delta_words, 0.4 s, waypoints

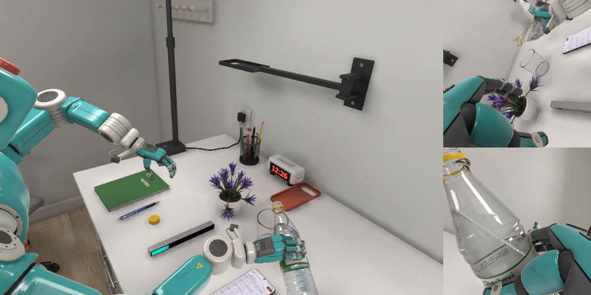R 157 472 459, 74 60 30, 65 -74 -14, 52, tips 9 -1 83, 13 61 84, 2 59 84, -9 59 82, -19 58 72. L -144 402 635, 25 97 -5, -96 25 9, 45, tips 10 -3 82, 15 -58 83, 4 -58 83, -7 -27 43, -14 -25 39. Camera 1334, 1 45 89, 100 -2 0

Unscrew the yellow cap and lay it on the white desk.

R right 1 down 7 near 2 tipnear 10 tipright 1 close 16t499535496i500487501m501487498r501496500l500500501 L right 0 tipleft 1 open 1t500500500i500500500m500501500r500500499l500500500
